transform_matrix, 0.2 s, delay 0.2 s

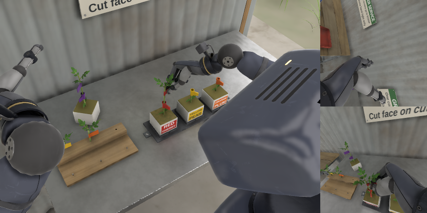R 569 -203 178, -3 68 -73, 100 -4 -8, 0, tips 15 41 123, 17 50 125, 6 45 63, -10 43 56, -22 42 51. L 510 203 508, 83 -55 11, -55 -75 38, 96, tips 15 12 123, 21 -106 124, 4 -106 125, -13 -107 122, -28 -104 102. Camera 1 228 858, 56 -39 -73, -55 -83 2
right matrix: 0.084 0.996 -0.032 0.569 0.728 -0.040 0.684 -0.203 0.680 -0.081 -0.729 0.178; gripper: 0.000; thumb: 0.015 0.041 0.123; index: 0.017 0.050 0.125; middle: 0.006 0.045 0.063; ring: -0.010 0.043 0.056; little: -0.022 0.042 0.051
left matrix: 0.129 -0.548 0.826 0.510 0.369 -0.747 -0.553 0.203 0.920 0.376 0.107 0.508; gripper: 0.096; thumb: 0.015 0.012 0.123; index: 0.021 -0.106 0.124; middle: 0.004 -0.106 0.125; ring: -0.013 -0.107 0.122; little: -0.028 -0.104 0.102

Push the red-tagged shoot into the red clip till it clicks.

right matrix: 0.087 0.995 -0.037 0.568 0.731 -0.039 0.681 -0.202 0.677 -0.087 -0.731 0.164; thumb: 0.023 0.072 0.107; index: 0.024 0.018 0.107; little: -0.021 0.042 0.051
left matrix: 0.129 -0.548 0.826 0.511 0.369 -0.746 -0.553 0.203 0.920 0.377 0.106 0.508
